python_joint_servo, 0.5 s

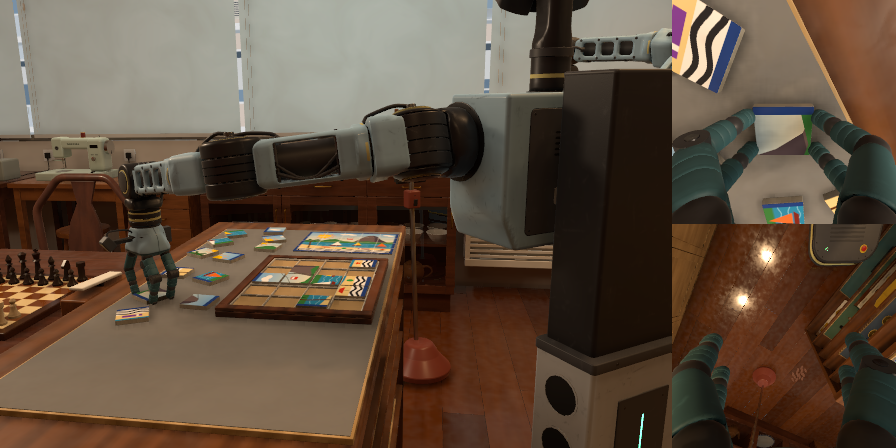R joints -5 120 14 100 -59 92 105, 412 -411 266, 0 0 -100, 0 100 0, 112, tips 19 -66 131, 19 66 131, -19 66 131, -19 -66 131. L joints 73 70 -80 56 -91 82 7, 474 584 24, 0 0 -100, 93 36 0, 50, tips 19 32 130, 19 -34 131, -19 -34 131, -19 33 131. Torso joints 702. Base. Camera -648 709 397, 88 -41 -22, -43 -90 -2
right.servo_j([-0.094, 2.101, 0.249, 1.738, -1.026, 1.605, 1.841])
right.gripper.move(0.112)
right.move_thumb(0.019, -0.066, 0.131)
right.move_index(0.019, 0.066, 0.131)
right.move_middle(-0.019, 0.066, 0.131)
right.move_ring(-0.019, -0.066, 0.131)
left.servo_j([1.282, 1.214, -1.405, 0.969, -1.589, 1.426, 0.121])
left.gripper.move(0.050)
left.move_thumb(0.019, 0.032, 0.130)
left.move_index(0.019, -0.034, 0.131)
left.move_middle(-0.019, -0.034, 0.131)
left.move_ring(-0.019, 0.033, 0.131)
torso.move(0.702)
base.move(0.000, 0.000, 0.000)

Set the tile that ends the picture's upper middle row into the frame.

left.servo_j([1.336, 1.259, -1.386, 1.117, -1.614, 1.505, 0.038])
left.gripper.move(0.035)
left.move_thumb(0.019, 0.020, 0.128)
left.move_index(0.019, -0.014, 0.127)
left.move_middle(-0.019, -0.014, 0.127)
left.move_ring(-0.019, 0.013, 0.127)
